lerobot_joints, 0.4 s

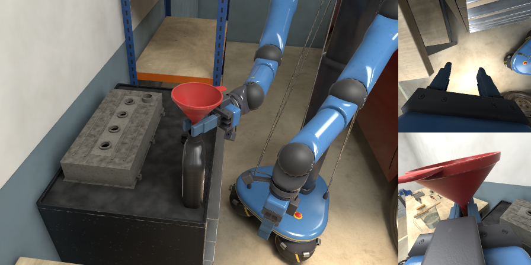R joints -32 53 47 -72 -29 69, 836 142 242, 100 9 1, 9 -100 0, 18. L joints 12 58 35 3 -87 101, 738 346 7, 12 -3 -99, -91 -39 -10, 58. Torso joints 708. Camera 1194 599 675, -51 -61 -61, -78 62 3
{"right_j1.pos": -32.4, "right_j2.pos": 53.0, "right_j3.pos": 47.0, "right_j4.pos": -71.9, "right_j5.pos": -28.7, "right_j6.pos": 69.2, "right_grip.pos": 19, "left_j1.pos": 12.3, "left_j2.pos": 57.7, "left_j3.pos": 35.5, "left_j4.pos": 3.3, "left_j5.pos": -86.8, "left_j6.pos": 100.6, "left_grip.pos": 62, "t1.pos": 707.5}

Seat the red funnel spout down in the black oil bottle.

{"right_j1.pos": -32.3, "right_j2.pos": 53.1, "right_j3.pos": 46.9, "right_j4.pos": -71.8, "right_j5.pos": -28.7, "right_j6.pos": 69.3, "right_grip.pos": 81, "left_j1.pos": 12.4, "left_j2.pos": 57.7, "left_j3.pos": 35.4, "left_j4.pos": 3.4, "left_j5.pos": -86.8, "left_j6.pos": 100.6, "left_grip.pos": 62, "t1.pos": 707.5}
